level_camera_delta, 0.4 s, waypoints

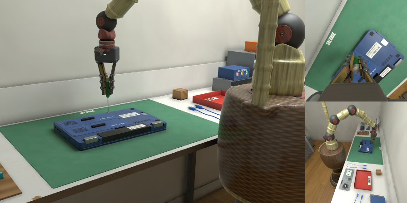R -179 315 1295, 1 100 0, 97 -1 -24, 13. Base. Camera 448, 1 27 96, 100 -2 0

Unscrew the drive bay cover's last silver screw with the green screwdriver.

R502505501499389500487 B500500500
